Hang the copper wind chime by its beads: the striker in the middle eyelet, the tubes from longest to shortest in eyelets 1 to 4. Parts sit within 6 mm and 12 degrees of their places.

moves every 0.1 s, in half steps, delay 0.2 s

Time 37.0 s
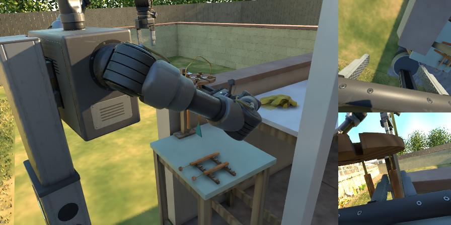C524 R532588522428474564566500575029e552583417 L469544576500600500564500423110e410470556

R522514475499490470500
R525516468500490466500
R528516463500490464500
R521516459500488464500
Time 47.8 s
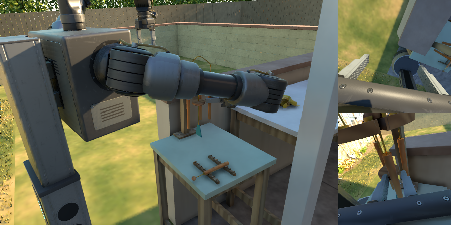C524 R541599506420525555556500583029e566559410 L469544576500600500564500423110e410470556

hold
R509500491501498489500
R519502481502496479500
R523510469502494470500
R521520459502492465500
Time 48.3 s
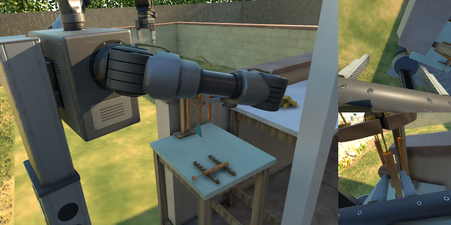C524 R543599505422531554555495583029e567555409 L469544576500600500564500423110e410470556

R511528456502490465500
R503538454502488465500
R496542455500486464500e507472472
R492540458500486464500e507474474
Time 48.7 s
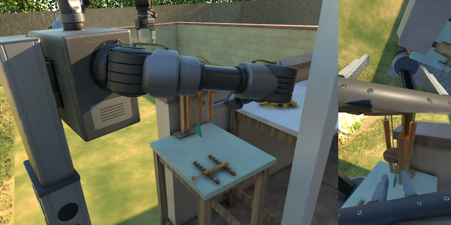C524 R546604497428547550547482586029e570550404 L469543576500600500564500423110e410470556

R490540459500486466500e507478481
R491540457500484466500
R491538457500484466500
R491536457499484468500
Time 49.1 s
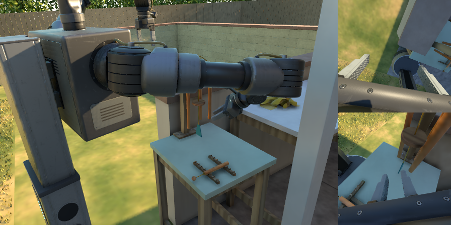C524 R544614486439567542529470591029e572544398 L469543576500600500564500423110e410470556

R490536454496482469500
R493536453494480468500
R492536455494480468500
R490536454496478469500
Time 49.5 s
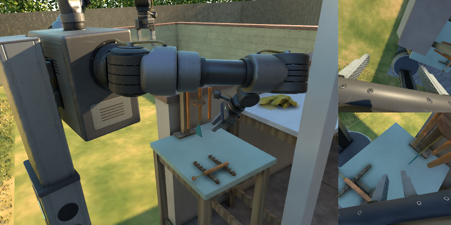C524 R542622476452581533509467594029e572541395 L469543576500600500564500423110e410470556

R493534453495478470500
R493532453492478471500
R493532452490478472500
R493532452490478472500
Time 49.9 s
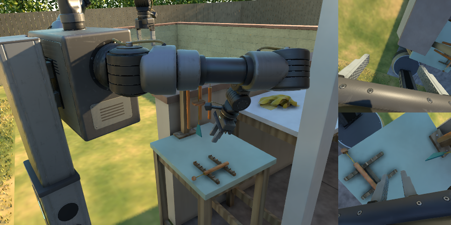C524 R540630466468592523486472595029e572539395 L469543576500600500564500423110e410470556

R495530453490476472500e498492521
R495530453490476472500e496494529
R496528455487476473500
R497524458486476475500
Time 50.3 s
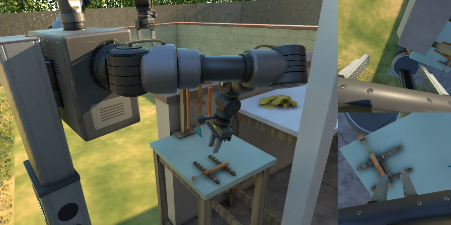C524 R539637456485598511465484592029e572538400 L469544576500600500564500423110e410470556

R499520468488480480500
R499516479489484486500
R500508491
R500502496497498496500
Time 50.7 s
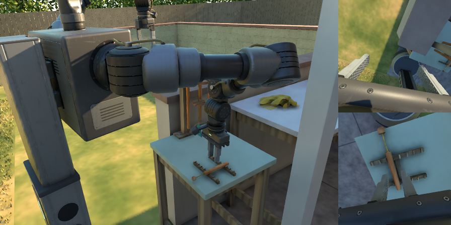C524 R539641449499600501450498587029e571539407 L469544576500600500564500423110e410470556

hold
hold
R497518501
R497536501
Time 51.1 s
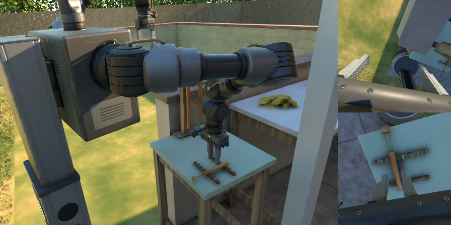C524 R539642448501600500449500586029e570539408 L469543576500600500564500423110e410470556

R498548499
R500552500
R500544500
R500532500502500501500
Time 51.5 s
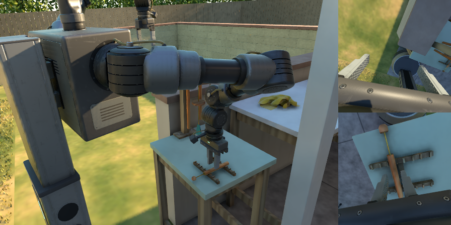C524 R539651449500600500449500586029e569547409 L469544576500600500564500423110e410470556

R500516500
hold
hold
R500500500500500500471
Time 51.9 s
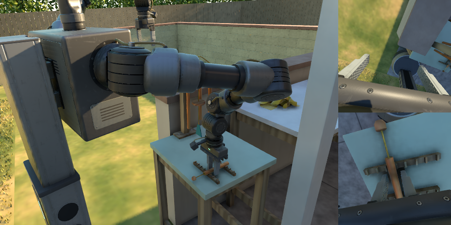C524 R539656449500600500449500586029e569550409 L469543576500600500564500423110e410470556

hold
hold
hold
R500498500
R500488500
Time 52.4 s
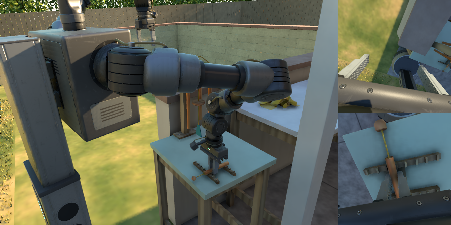C524 R539656449500600500449500586015e569550409 L469544576500600500564500423110e410470556

R499476502499502502500
R495466506498504508500e505472498
R489458512497508519500e506466496
R488456519497514528500
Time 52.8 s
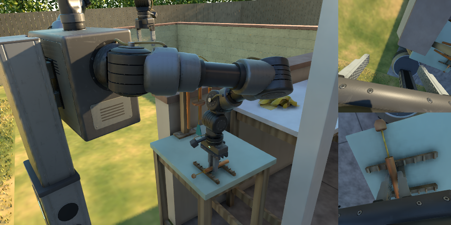C524 R538651449497600500450499587015e569547409 L469543576500600500564500423110e410470556

R485456524497516532500
R484458528496516534500
R484460528494518533500
R483460529494518533500
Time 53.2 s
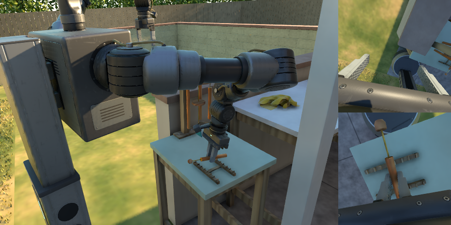C524 R535643453478598499460492591015e570543406 L469543576500600500564500423110e410470556

R484460532496518534500
R484460532496518534500
R484460530496516534500
R484456530497516532500
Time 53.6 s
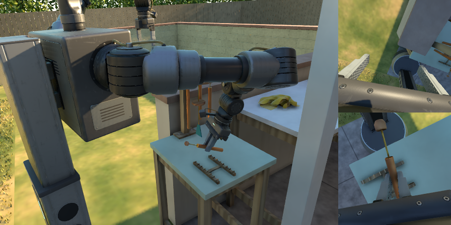C524 R532633461452588500477487597015e571542406 L469544576500600500564500423110e410470556

R484456530497518532500
R485456528496518534500
R485456528498516535500
R485454528498516535500
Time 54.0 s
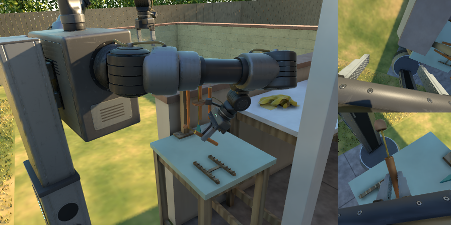C524 R528623467432573506494486599015e570543406 L469544576500600500564500423110e410470556

R487452529498516535500
R488452528498514535500
R488452528498514535500
R490452529498516535500
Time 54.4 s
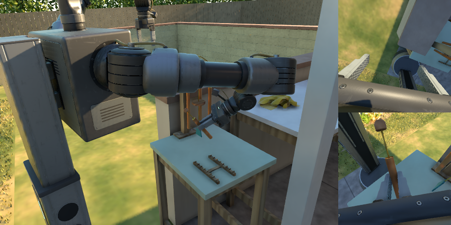C524 R526615473418556513507488599015e570546405 L469544576500600500564500423110e410470556

R491452527500516536500
R492450525500514536500
R493450526501514537500
R494454524502512535500
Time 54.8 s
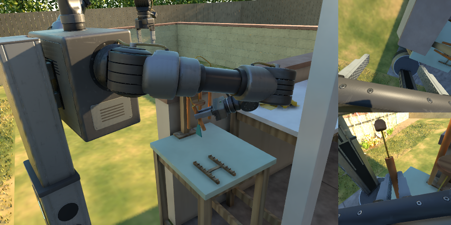C524 R524604479408533522521492598015e569552404 L469544576500600500564500423110e410470556

R495458522502512535500
R497468519502510530500
R499478515502508523500
R500488509502504514500
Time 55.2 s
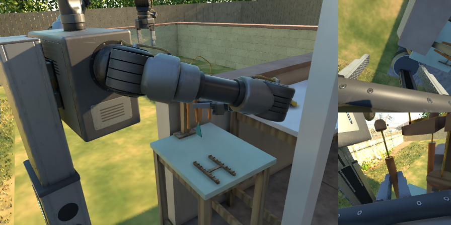C524 R523594484405508531531498595015e567561401 L469544576500600500564500423110e410470556

R499496502500502504500
hold
hold
R502500510
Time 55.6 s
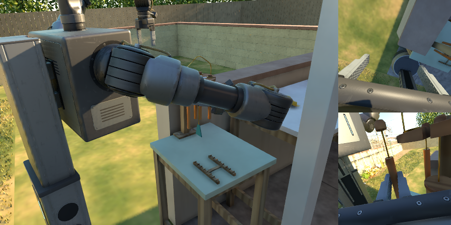C524 R523592486406500533533500594015e566567400 L469544576500600500564500423110e410470556

R503500520
R503500524
R504500527
R506500528
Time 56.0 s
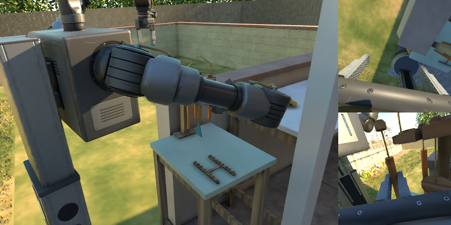C524 R523592489406500533533500594015e565566404 L469544576500600500564500423110e410470556

R506500528
R507500526
R506504523
R503510515
